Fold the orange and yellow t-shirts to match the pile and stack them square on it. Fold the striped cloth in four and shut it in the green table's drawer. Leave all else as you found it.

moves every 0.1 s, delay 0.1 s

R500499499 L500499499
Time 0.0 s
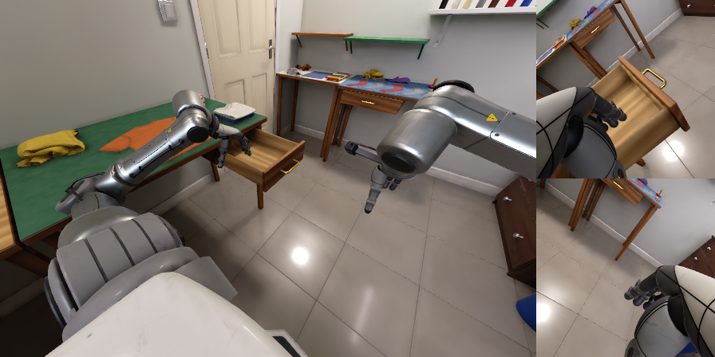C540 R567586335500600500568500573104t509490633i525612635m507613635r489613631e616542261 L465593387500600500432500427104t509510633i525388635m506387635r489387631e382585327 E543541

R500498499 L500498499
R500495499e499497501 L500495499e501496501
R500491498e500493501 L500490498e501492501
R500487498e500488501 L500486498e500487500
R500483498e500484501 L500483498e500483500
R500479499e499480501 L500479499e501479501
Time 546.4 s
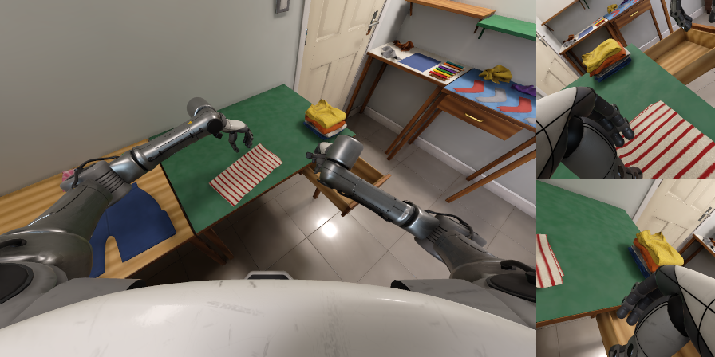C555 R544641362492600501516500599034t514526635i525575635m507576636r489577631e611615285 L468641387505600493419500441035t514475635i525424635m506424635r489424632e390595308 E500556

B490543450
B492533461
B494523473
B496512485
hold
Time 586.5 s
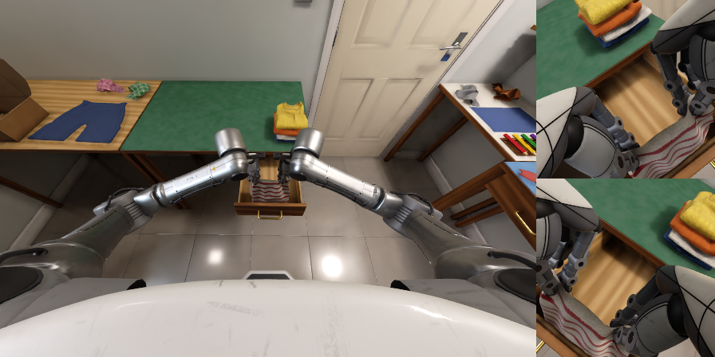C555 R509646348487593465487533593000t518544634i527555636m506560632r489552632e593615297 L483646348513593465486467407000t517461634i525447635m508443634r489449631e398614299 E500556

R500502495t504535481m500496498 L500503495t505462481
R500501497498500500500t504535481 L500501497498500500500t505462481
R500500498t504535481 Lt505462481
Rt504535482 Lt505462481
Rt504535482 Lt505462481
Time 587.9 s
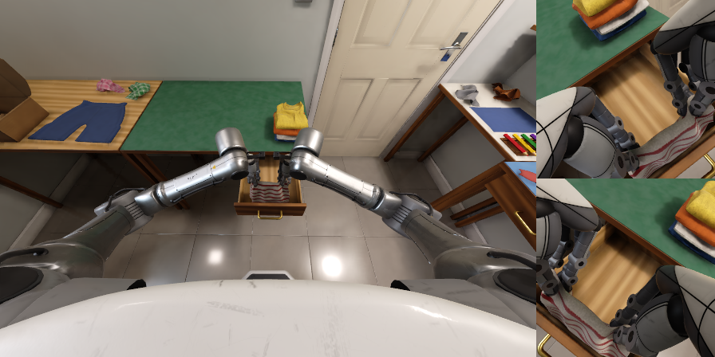C555 R509647347487591461487537592000t518545634i527556636m506559632r489551632e592615297 L483647347513591461486463408000t517461634i525447635m508443634r489449631e398614299 E500556

R500487499t504535481 L500487499t505462481
R500485499t504535481 L500485498t505462481
R500483498t504535481 L500484498499500501500t505462481
R500482498t504535481 L500483498t505462481
R500483498499499500500t504535481 L500482498t505462481
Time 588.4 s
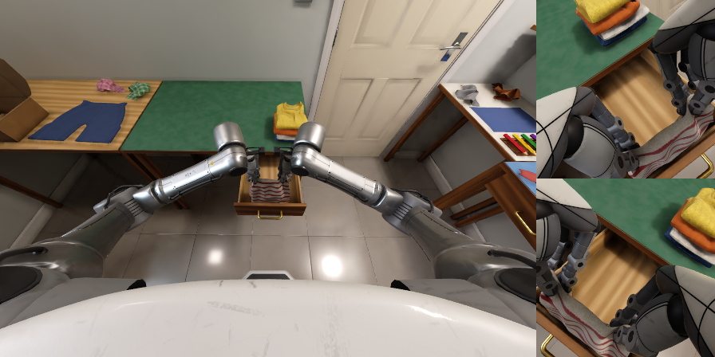C555 R509641347487591461487537592000t518545634i527556636m506559632r489551632e592614299 L483642347513591461486463408000t517461634i525447635m508443634r489449631e398612301 E500556

R500483498t504535481 L500482498t505462481
R500482497t504535481 L499482497t505462481
R500482496t504535481e503489509 L499482497499500500500t505462481
R500482495499500500500t504535481e509482512 L500483495t505462481e497487510
R500482494498500500500t504535481e512477515 L500482494498501500500t505462481e492480514
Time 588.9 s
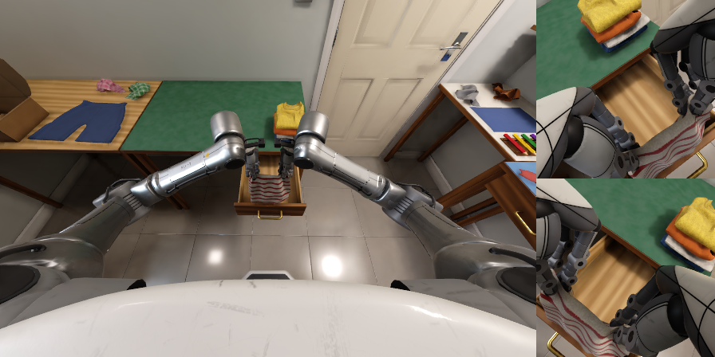C555 R509632345487591460486538592000t518545634i527556636m506559632r489551632e594608304 L483632346513591460486462409000t517461634i525447635m508443634r489449631e398608305 E500556

R501483491497500500500t504535481e513475515 L500482491497501500500t505462481e489476515
R500482487497500500500t504535481e513475513 L500482487497500500500t505462481e488475514
R500482483497500500500t504535481e513475511 L499482483497500500500t505462481e488474512
R500483479497500500500t504535481e511480508 L499484479497500500500t505462481e488475510
R501488477497500500500t504535481e509485505 L500488477496500500500t505462481e490482507
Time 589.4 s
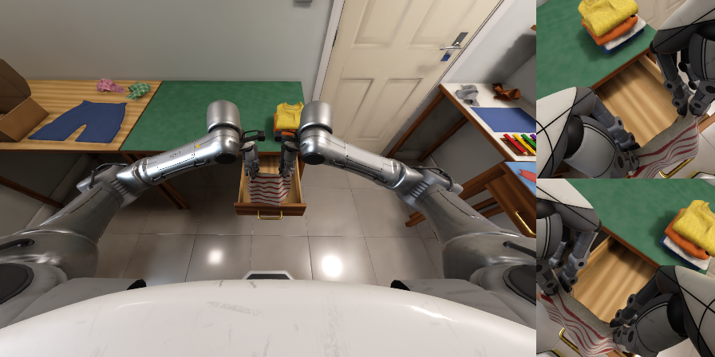C555 R509624340487589457486541590000t518545634i527556636m506559632r489551632e599599309 L483625340512589457486459410000t517461634i525447635m508443634r489449631e393598310 E500556

R500493476496500500500t504534481e510486504 L500493476496500500500t505462481e494492503
R500498475496500500500t504534481e509489502 L500497475496500500500t505462481
R500501472496499500500t504535482e506497498 L500501472496500500500t505462481
R500503470496499500500t504534482 L500503470496500500500t505462481e493496498
R500505470496500500500t504534482 L500505471497500500500t505462481e490493499
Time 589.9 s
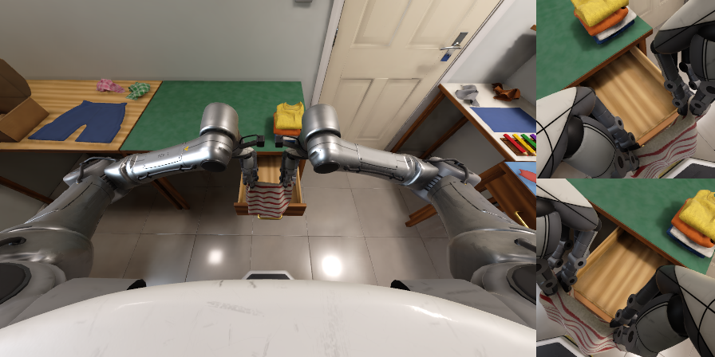C555 R509621328487587452486546588000t518545634i527556636m506559632r489551632e603593310 L483621328512587452486453413000t517461634i525447635m508443634r489449631e390594311 E500556

R500507476497500500500t504534481 L499506477497500500500t505462481e493496498
R500509484497500500500t504534481 L499510484497500500500t505462481
R500514491t504534481 L500515491t505462481
R500522496t504534482 L500522495t505462481
R500526498t504534482 L500525498t505462481
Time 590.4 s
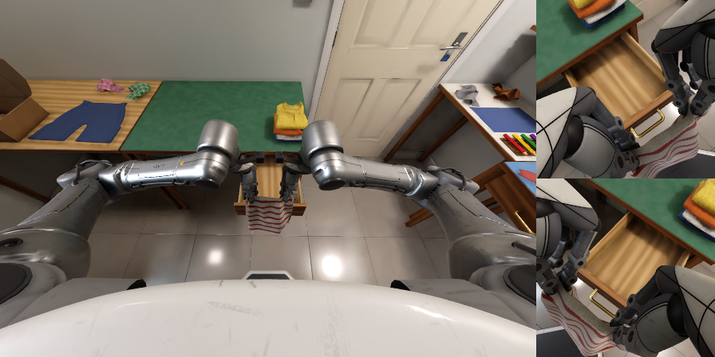C555 R509626318487584448486550585000t518545634i527556636m506559632r489551632e604597307 L483626318513584448486450415000t517461634i525447635m508443634r489449631e387595309 E500556

R500525499t504534482 L500525499t505462481
R500521504t504534481 L500520504t505462481
R500516512t504534481 L499516512t505462481
R500512520501500500500t504534482 L500513520501500500500t505462481
R500511525t504534482 L500511525t505462481
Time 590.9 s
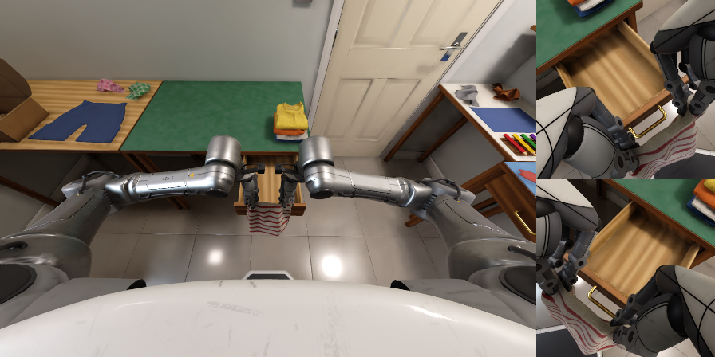C555 R509637320487584448486551585000t518545634i527556636m506559632r489551632e604602302 L483637320512584448486449415000t517461634i525447635m508443634r489449631e387600305 E500556

R500510527502500500500t504534482 L500509526t505462481
R500508525t504534481 L500508525502500500500t505462481
R500507523502500501500t504534481 L500508523t505462481
R500507522502500501500t504534482 L500507522502500500500t505462481
R501507522502500500500t504534482 L500507522t505462481e507506501
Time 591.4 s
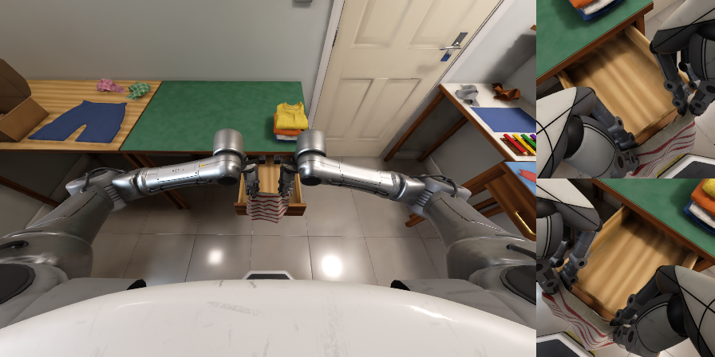C555 R509643333487585449486550586000t518545634i527556636m506559632r489551632e602602304 L483643333512585449486450414000t517461634i525447635m508443634r489449631e389599307 E500556

R500506522502500500500t504534482 L500507522502500500500t505462481
R500507521502501500500t504534481e492505501 L500507520502500500500t505462481
R500507520502500500500t504534481 L500506520t505462481
R500508517503500500500t504534482 L500508518503499500500t505462481
R500508516503500500500t504534482 L500509517t505462481
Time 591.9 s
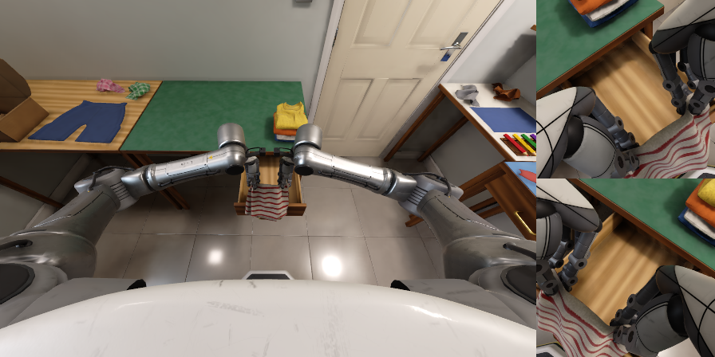C555 R509647344487586451486548587000t518545634i527556636m506559632r489551632e599602306 L483647344512586450485452414000t517461634i525447635m508443634r489449631e392600308 E500556

R500509515503500500500t504534482 L500509515503500499500t505462481
R500510515504500500500t504534481 L500510514504500499500t505462481
R500510513504500500500t504534481 L500511513504500500500t505462481
R500511512503501500500t504534482 L500511512504500500500t505462481
R501511511503501500500t504534482 L500510511503500500500t505462481
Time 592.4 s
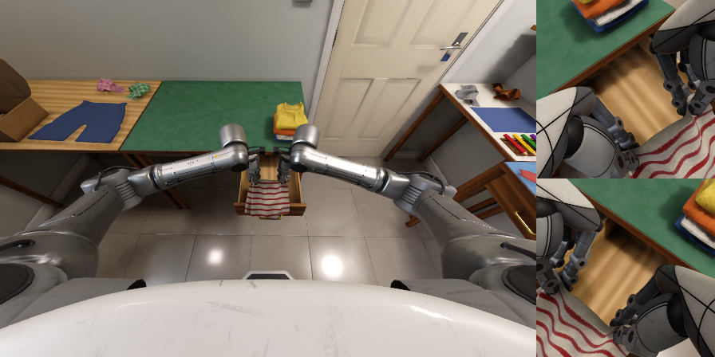C555 R509652353487588455486543589000t518545634i527556636m506559632r489551632e597603306 L483653353512588455486456411000t517461634i525447635m508443634r489449631e395601308 E500556

R500511510503500500500t504534482 L499511510503499500500t505462481
R500511509503500500500t504534481 L500511509503500500500t505462481
R500510509503500500500t504534481 L500511508503500500500t505462481
R500510507503500500500t504534482 L500510508503500500500t505462481
R500509507503500500500t504534482 L500509507t505462481
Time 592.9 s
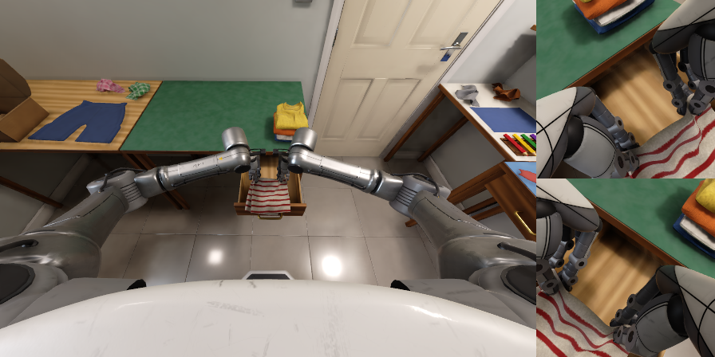C555 R509658358487590459486539591000t518545634i527556636m506559632r489551632e595605306 L483659358512590459485461409000t517461634i525447635m508443634r489449631e397603308 E500556

R500507504t504534482 L500507505502500500500t505462481
Rt504534481 Lt505462481
Rt504534481 Lt505462481
R500499499t504534482 Lt505462481
Rt504534482 Lt505462481
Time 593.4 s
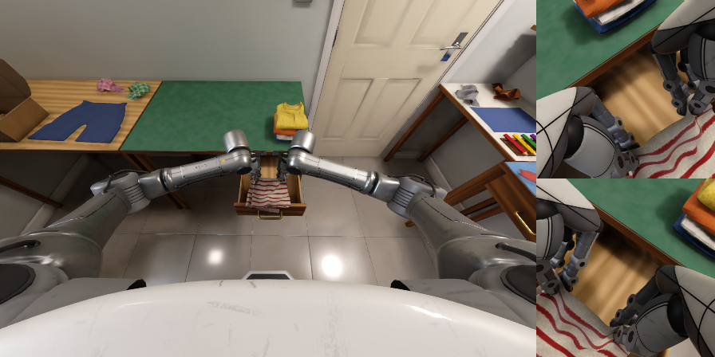C555 R509662361487591461486537592000t518545634i527556636m506559632r489551632e594606306 L483662361512591461485463408000t517461634i525447635m508443634r489449631e398604308 E500556

R500500500501500501500t504534482 L500500500t505462481
R501502503t504534481 L500502502501499500500t505462481
R501504505501500500500t504534481 L500504505t505462481
R501505506502500500500t504534482 L501505506502500500500t505462481
R501506506t504534482 L501505507t505462481
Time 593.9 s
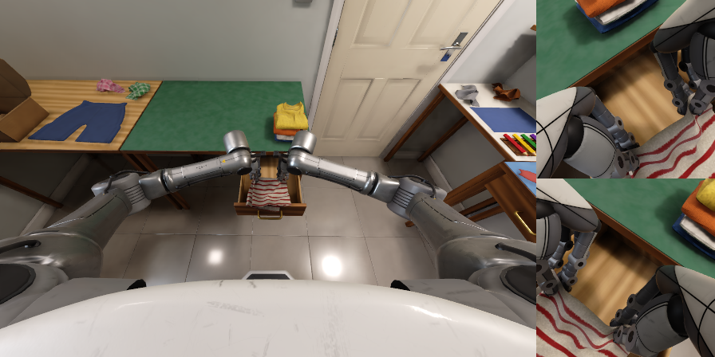C555 R509663362487592462486536592000t518545634i527556636m506559632r489551632e593606306 L483663362512592462486463408000t517461634i525447635m508443634r489449631e398605308 E500556

R501507507502500500500t504534482 L501507507502500500500t505462481
R501508508502501500500t504534481 L501507507502500499500t505462481
R501509508502501500500t504534481 L500508508502500499500t505462481
R502509508502500500500t504534482 L500508509503499500500t505462481
R501509509503500500500t504534482 L501509509503499500500t505462481
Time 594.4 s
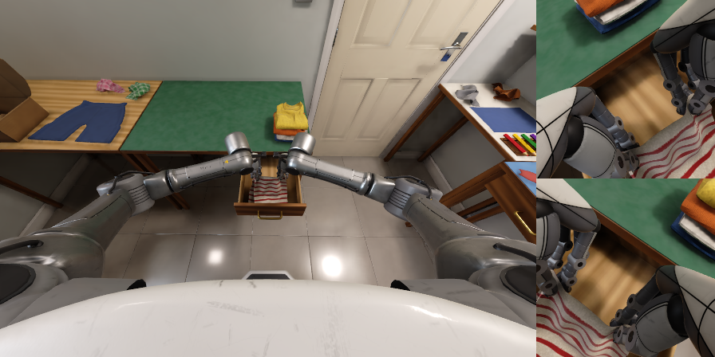C555 R510667366486593465487534593000t518545634i527556636m506559632r489551632e592608306 L483667366513592464485466407000t517461634i525447635m508443634r489449631e400606308 E500556

R502510509503500500500t504534482 L501510508503500500500t505462481
R501511508503500500500t504534481 L501510509503500500500t505462481
R501511508503500500500t504534481 L500511508503500500500t505462481
R501511508504500500500t504534481 L501511508503500500500t505462481
R501510508504500500500t504534482 L500511507504500500500t505462481
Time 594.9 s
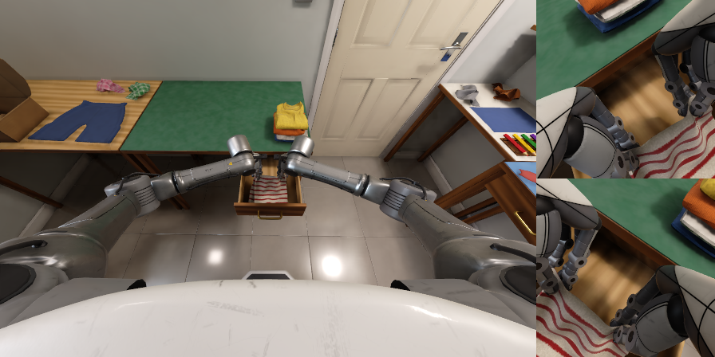C555 R511673372487594469486529595000t518545634i527556636m506559632r489551632e589610305 L484673372513594469486471405000t517461634i525447635m508443634r489449631e404608308 E500556

R501511508504501500500t504534482 L501511507504500500500t505462481
R501511507504501500500t504534481 L500512507504499500500t505462481
R500511506504500500500t504534481 L500511507504499500500t505462481
R500510506504500500500t504534481 L500510506504500500500t505462481
R501510506504500500500t504534482 L501509506503500500500t505462481
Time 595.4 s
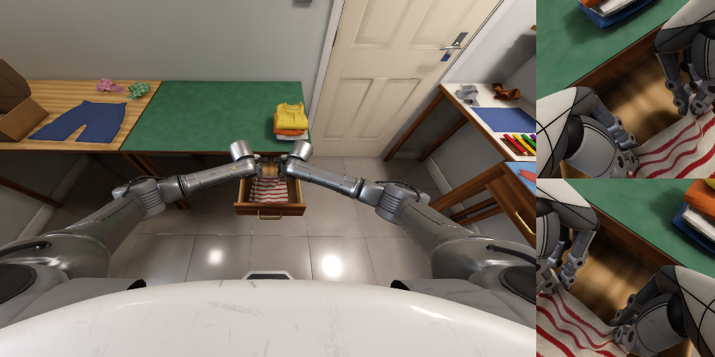C555 R511679376487596475486523596000t518545634i527556636m506559632r489551632e586612304 L484679376513596475486477404000t517461634i525447635m508443634r489449631e407611306 E500556

R501509506504500500500t504534482 L500509506503500499500t505462481e505501502
R501508506503500500500t504534481 L500508506504500499500t505462481
R500506505503500500500t504534481 L500506505504500500500t505462481
R500505504503500500500t504535481 L501505504503500500500t505462481
R500503502t504535482 L500504502502500500500t505462481
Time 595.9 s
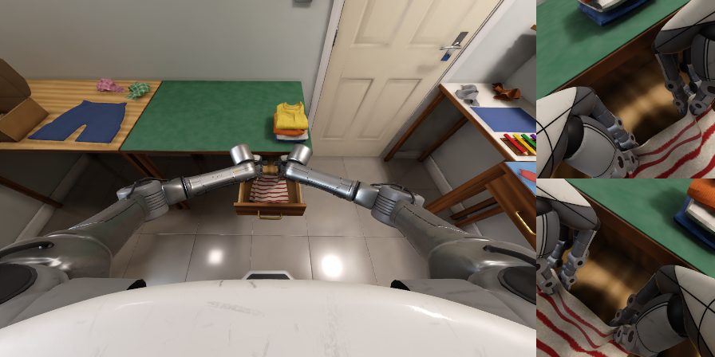C555 R511684380487597480486519597000t518545634i527556636m506559632r489551632e584614303 L484683380513597480486481403000t517461634i525447635m508443634r489449631e409612306 E500556

R501501501t504534481 Lt505462481
R501500500501500500500t504535481 Lt505462481
Rt504535481 Lt505462481
R500499499t504535481 Lt505462481
R500500499t504535481 L500500500t505462481
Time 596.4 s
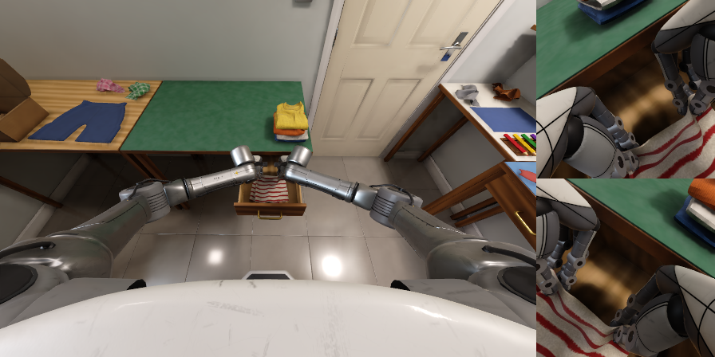C555 R511685381487597482486517598000t518545634i527556636m506559632r489551632e584614303 L484685381513597481486483402000t517461634i525447635m508443634r489449631e410612306 E500556

R500502500t504535481e498497504 L500502501t505462481
R501503500t504535481 L500503501t505462481
R501503501t504535481 L500504501t505462481
R501503499t504535481 Lt505462481
Rt504535481 L499501499t505462481
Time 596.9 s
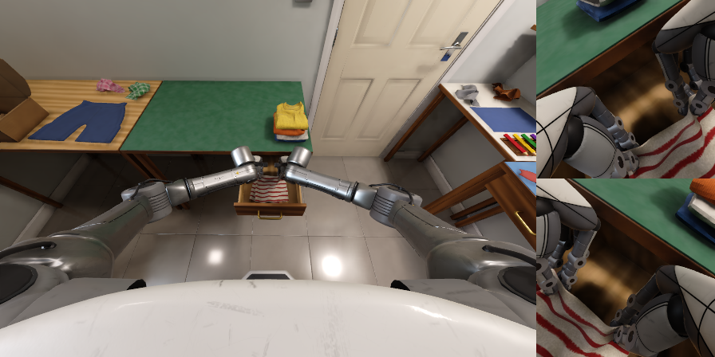C555 R511687381487597482486517598000t518545634i527556636m506559632r489551632e583614303 L485687381513597481486483402000t517461634i525447635m508443634r489449631e411613306 E500556

Rt504535481 Lt505462481
Rt504535481 Lt505462481
Rt504535481 Lt505462481
Rt504535481 Lt505462481
R500499500t504534482i491476488 Lt505463482m498509496
Rt502523489i494485494m501500500r500506500 L500499500t503473488i496512494m498503498r499494501
R500499500501500499500t499501498i498504500m501508502r500511500 L500499501501500501500t500495497i500493500m499492500r500489501
R500499500t497484500i498515499m500514502r500520500 L500498501502500501500t498510500i500483500m500486501r500476502
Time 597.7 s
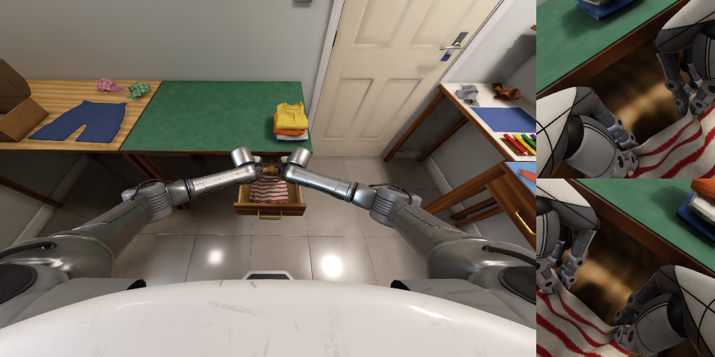C555 R511687381487597482486517598000t518545634i527557636m506560633r489553631e583614303 L484687381513597481486483402000t517460634i525445636m507443634r489447631e411613306 E500556

R500499500501500500500t497481501i499516498m500513502 Lt497515501i501482500m500485501r500483500
R500498501502500500500t497483501i499514498m500507501r500510500 L500499500t497515501i500486499m500490501r500491499
R500499501t499494501i500505500r500504500 L500499500502500500500t499506500i500495499m500496500r500498499
Rr500502500 L500499500t500501500
R500499500501500500500t500501500 L500499500502500500500i500501500
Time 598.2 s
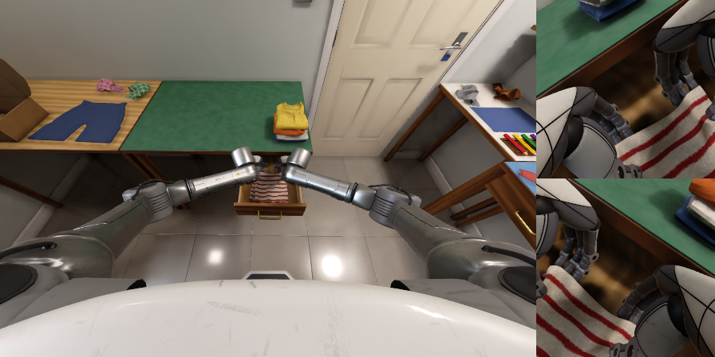C555 R512687382487598484487514598032t515526634i525575635m507574635r489573631e583614303 L484687382512598484486485402032t515473634i525425635m507426635r489426632e411613306 E500556

R500498500502500500500 L500499501
R500499501 L500499500501500500500
R500499501501500500500 L500498500502500500500
R500499501501500500500 L500499500
R500499500502500500500 L500499500
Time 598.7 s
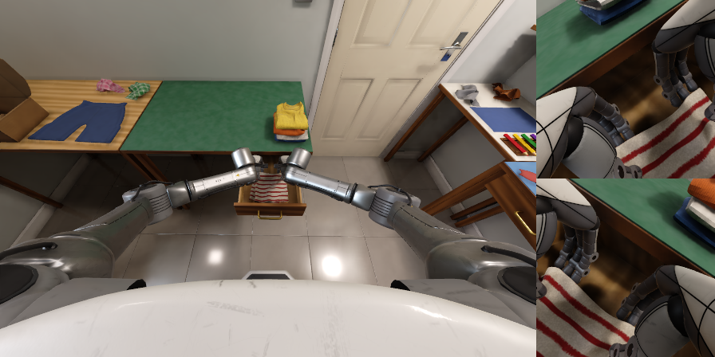C555 R512687383487598486487513598030t515527634i525574635m507574635r489574632e583615303 L484686383512598487486488402031t515473634i525426635m507426635r489426632e411614305 E500556

R500498500 L500498500501500500500
R499495499502500500500 L500495500502500500500
R500491498 L499491499502500500500
R500488497502500500500 L499488497502500500500
R501485498502500500500 L500486497502501500500
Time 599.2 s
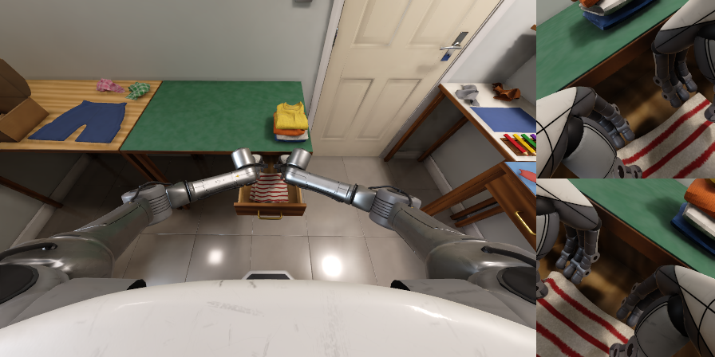C555 R512685383487599489487510599030t515527634i525574635m507574635r489574632e584615302 L484684383512599489486491401031t515473634i525426635m507426635r489426632e410614304 E500556

R500484498502500500500 L500485497502501500500
R500485498502500500500 L500484497502500500500
R500487497502500500500 L500487497502500500500
R500489497 L500489498
R500493498 L500493499501500500500
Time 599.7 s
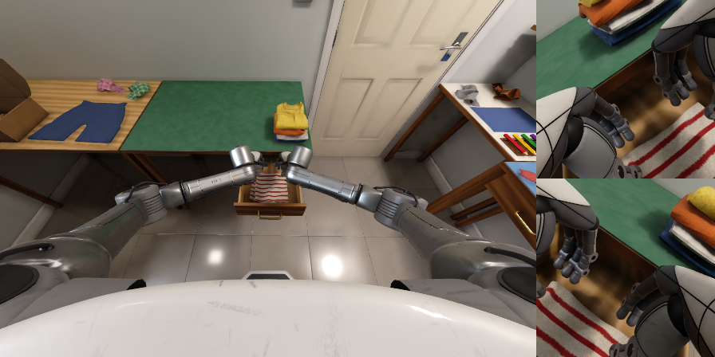C555 R512678383487599492487506599030t515527634i525574635m507574635r489574632e587614301 L484678382512599492486494401031t515473634i525426635m507426635r489426632e407613304 E500556

hold
hold
hold
R500491498501500500500t500503500i500496500m500497500r500496500 L500490497
R501482496502499499500t501506500i500493500m500493500r500493500 L499482494499500500500e494492505
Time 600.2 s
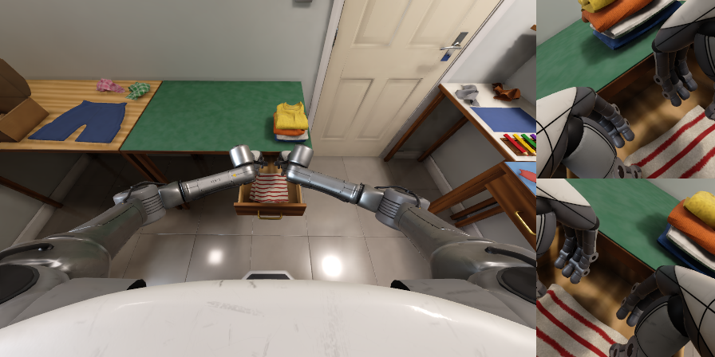C555 R512676382487599493487506599029t515528634i525573636m507574635r489573632e588614301 L484676382512599493486495401031t515473634i525426635m507426635r489426632e406613304 E500556

R502475494502499499500t501509500i500490500m500490500r500490500 L499476492499500501500e491489507
R502474492502499499500t501509500i500494500m500495500r500494500 L499475491
R502474491502499499500t501503500i500494500m500495500r500495500e512492502 L498474491499500501500
R502474489502499499500t500503500m500496500e512491501 L498473491498500501500
R503475487503499499500t500503499i499497499m500498499e512493499 L497475490498500502500
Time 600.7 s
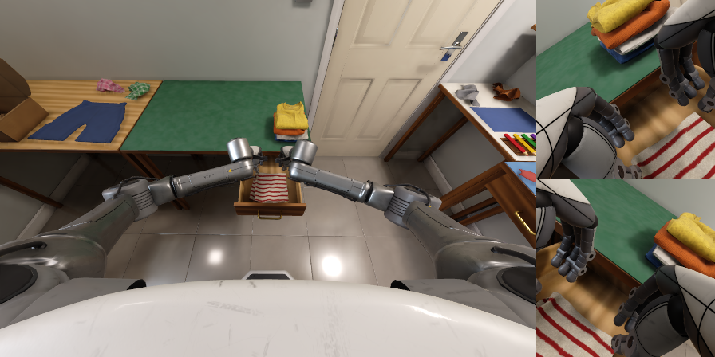C555 R513664379489599496485502599010t516537634i525563636m507564635r489563632e592611301 L483664379511599492486494401031t515473634i525426635m507426635r489426632e402609306 E500556

R503478484504499500500t501512496i499493497m500497498 L497477488498501502500
R503482480507499500500t500501500i500501500m500499500 L496480487497501502500
R503483475510499500500t500502500i500499500 L495481487496501501500
R504485469512499501500t500507497i499495498m500498499 L495483486496500501500
R504486464513499501500t501515494i499491497m500495498 L494483485495500501500
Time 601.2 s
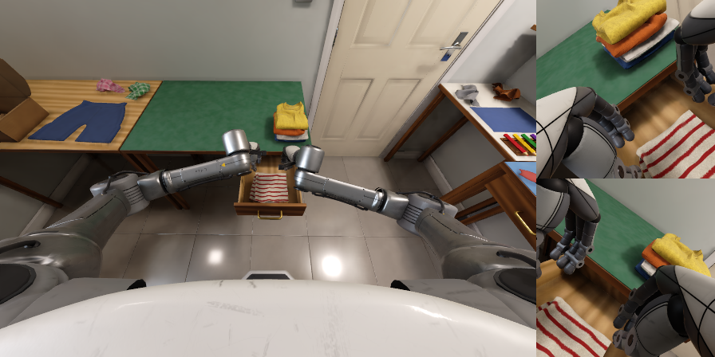C555 R515654370489599509484490598001t517543633i524559635m507561635r489562632e599612296 L481654373509599487485489402031t515473634i525426635m507426635r489426632e397605307 E500556

R504488459513499501500t499495502i501504501m500501501e516513466 L493484484495501501500
R504489456514499501500e516513463 L492485483495501502500
R504491454514498501500 L491487483495501502500
R504492454514498501500 L492488483495501501500
R504495457514499501500 L492489484495501501500
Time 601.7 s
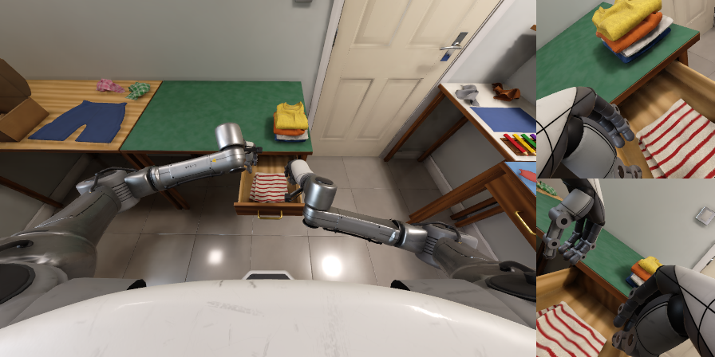C555 R517648350487594532482466592005t517540634i525561635m507561635r489562632e608619278 L478647365506598480485481403031t515473634i525426635m507426635r489426632e392601307 E500556

R503499460515499501500e509510454 L493491484495501502500
R503504462515499502500e509507454 L493491484495501502500
R504509463515499502500e508506453 L493492484495500501500
R504515464515499502500e506505453 L493493485495500501500
R503518465516499502500e504502457 L494493485495501502500
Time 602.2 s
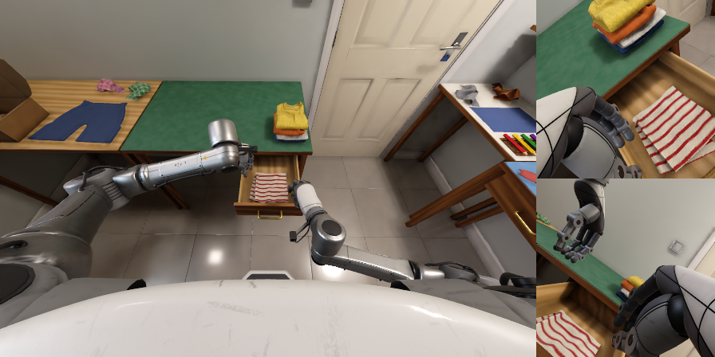C555 R519648332484582555483443580005t517540634i525562635m507561635r489562632e612624254 L474642356504596472484473405031t515473634i525426635m507426635r489426632e388598307 E500556

R502522467515499502500e503500465 L495494486495501502500
R502525471515499502500e502500476 L495495486496501501500
R502527477514499502500 L495495487496501501500
R501527483513499502500 L495495488496501501500
R501527489512499502500 L496496491496501501500
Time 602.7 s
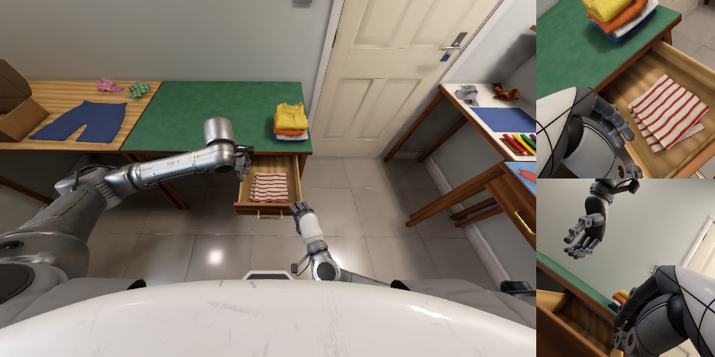C555 R520660319481562576485422560005t517540634i525562635m507561635r489562632e613625238 L471639349501593464483465408031t515473634i525426635m507426635r489426632e385596307 E500556

R500526495511499502500 L497497492496500501500
R500525500509499502500 L497497493497500501500
R500525503507499502500 L497497493498500501500
R500525505507499502500 L498497493498500501500
R500525507506500502500 L498497494498500500500
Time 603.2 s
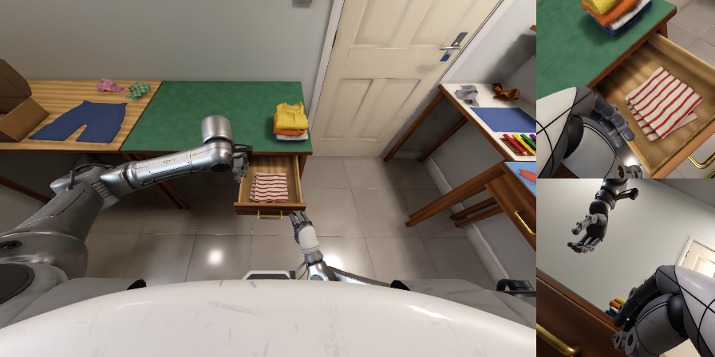C555 R520671319477549584487413547005t517540634i525562635m507561635r489562632e609628241 L469638346500592460484461410031t515473634i525426635m507426635r489426632e384595306 E500556

R500524508505500501500 L499498496498500500500
R500521508504500501500 L499499497498500500500
R500512505 L500499497
hold
R500500499
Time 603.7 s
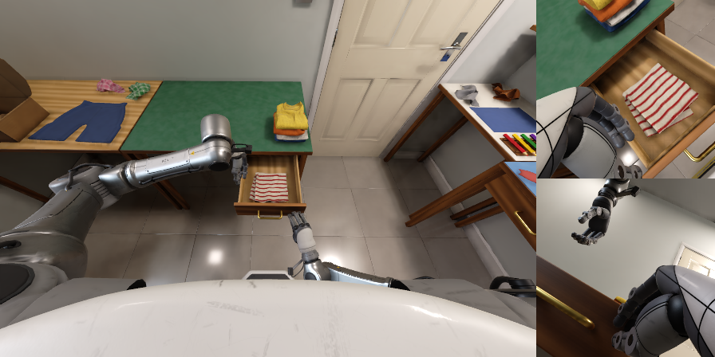C555 R520680322476542588489409540005t517540634i525562635m507561635r489562632e601632246 L469638344500590457484458411031t515473634i525426635m507426635r489426632e384595306 E500556

hold
hold
R500499501
R500499503
R500499505
R500500505
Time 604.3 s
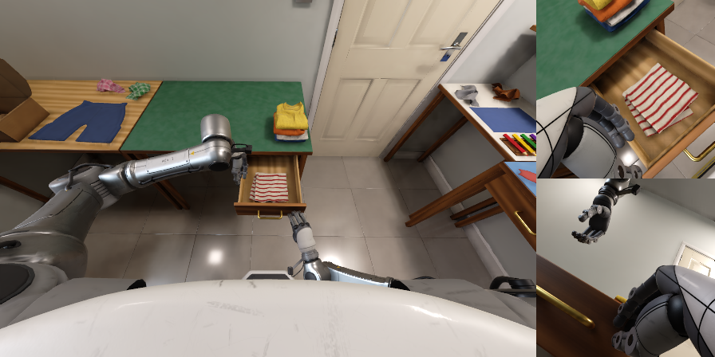C555 R520680323476542587489409541005t517540634i525562635m507561635r489562632e601632246 L469638344500590457484458411031t515473634i525426635m507426635r489426632e384595306 E500556

R500500506
R500499508
R500499510
R500499511
R500499514
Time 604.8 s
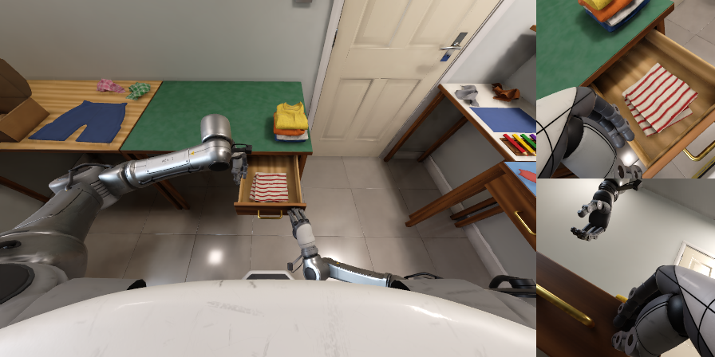C555 R520681327476542587489409541005t517540634i525562635m507561635r489561631e601632249 L469638344500590457484458411031t515473634i525426635m507426635r489426632e384595307 E500556

R500499516
R501500519
R500499521
R500499522r500502500
R500499521
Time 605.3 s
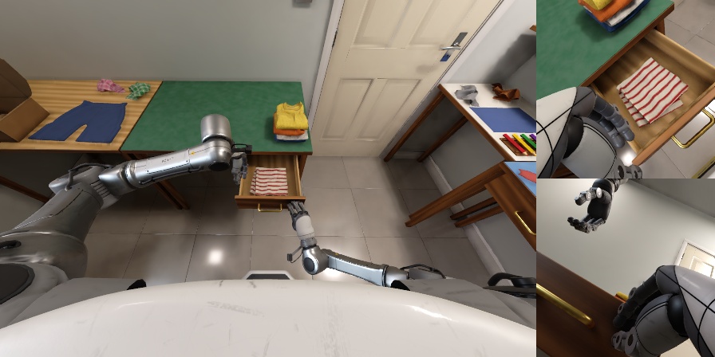C555 R521681336476542588489409541005t517540634i525562635m507561635r489561631e599632254 L469638344500590457484458411031t515473634i525426635m507426635r489426632e384595307 E500556

R500499521
R500499521
R500499522r500502501
R501499521
R501499521
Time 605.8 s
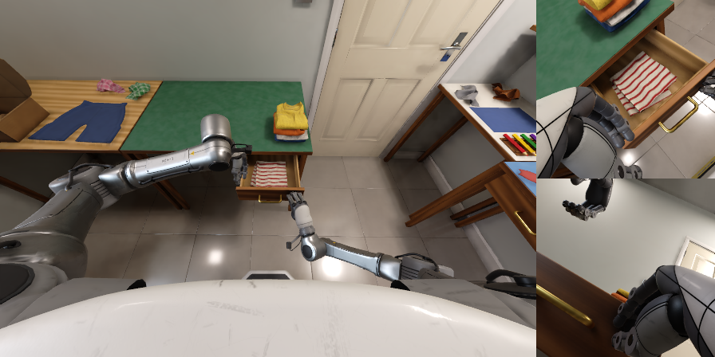C555 R521681347476542588489409541005t517540634i525562635m507561635r489562631e597632261 L469638344500590457484458411031t515473634i525426635m507426635r489426632e384595306 E500556

R500499521
R500499522r499502501
R500499522
R500499521
R500499521
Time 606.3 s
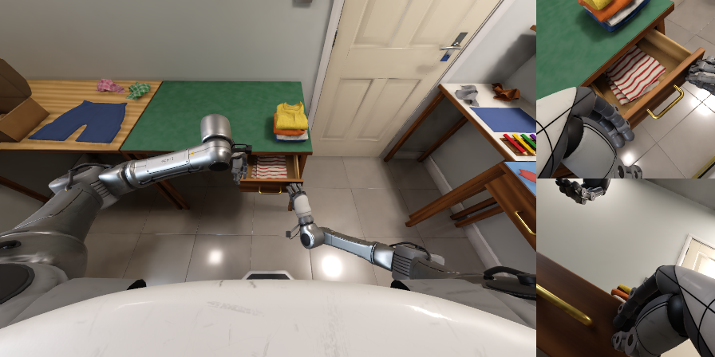C555 R521681358476542588489409541005t517540634i525562635m507561635r488562631e594631268 L469638344500590457484458411031t515473634i525426635m507426635r489426632e384595306 E500556

R500499521
R501499522
R501499522r501501501
R501499522
R500499521
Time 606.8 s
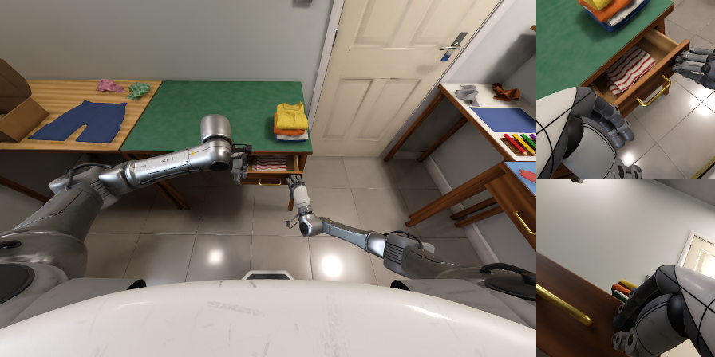C555 R521681371476542588489409541005t517540634i525562635m507561635r489562632e589629277 L469638344500590457484458411031t515473634i525426635m507426635r489426632e384595306 E500556

R500499520
R500499519
R500499518
R500499515
R500499513
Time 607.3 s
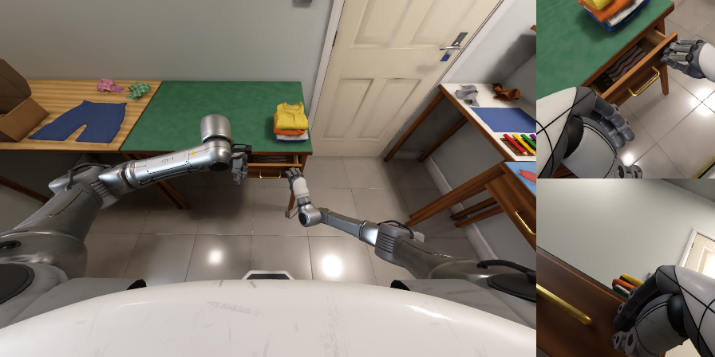C555 R521681380476542588489409541005t517540634i525562635m507561635r489562632e586628283 L469638344500590457484458411031t515473634i525426635m507426635r489426632e384595306 E500556

R500499511
R500499509
R500499505r499501500
hold
hold
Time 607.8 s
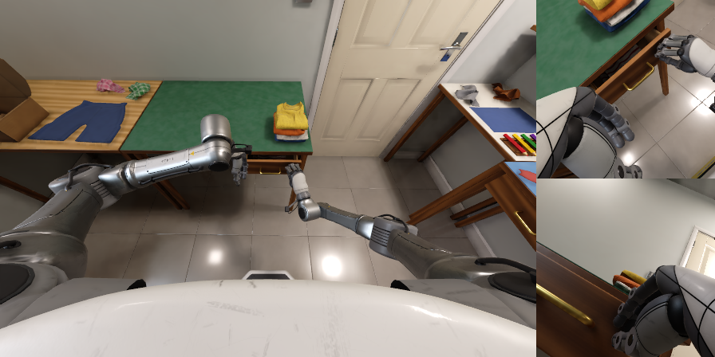C555 R521681385476542588489409541005t517540634i525562635m507561635r489562632e583627286 L469638344500590457484458411031t515473634i525426635m507426635r489426632e384595306 E500556

R500499500 L500499499
R500499501500501500500
R500499503
R500499504500501500500r501501500
R500499505501501500500
R500499505
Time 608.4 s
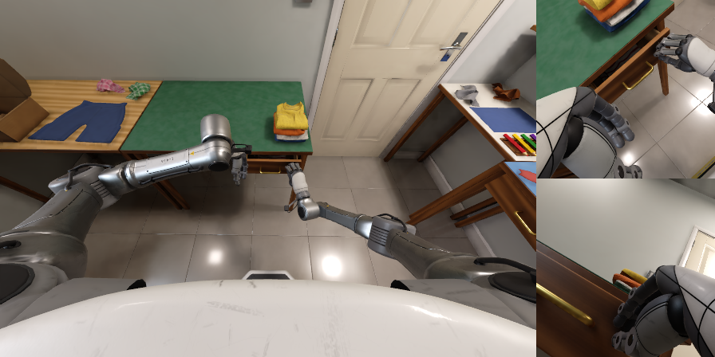C555 R521681387477542588489409541005t517540634i525562635m507561635r488562631e582627287 L469638344500590457484458411031t515473634i525426635m507426635r489426632e384595306 E500556

R500499505500501500500r500502501
R500498504
R500498504500502500500
R500498504
R500499504
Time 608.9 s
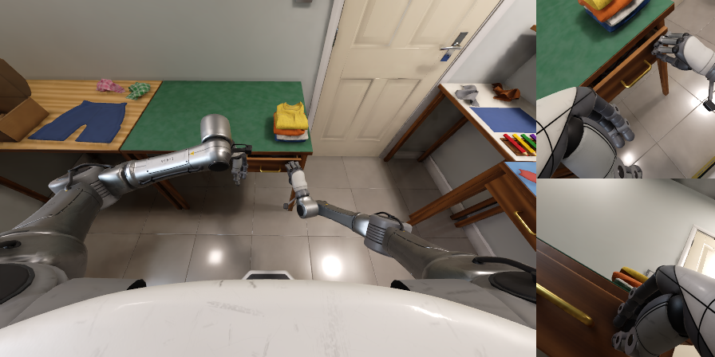C555 R521681389479542588490409541005t517540634i525562635m507561635r489562631e580627288 L469638344500590457484458411031t515473634i525426635m507426635r489426632e384595306 E500556

R500499504500501500500
R500499504
R500499504500501500500
R501499505500501500500r499501501
R501499504500502500500
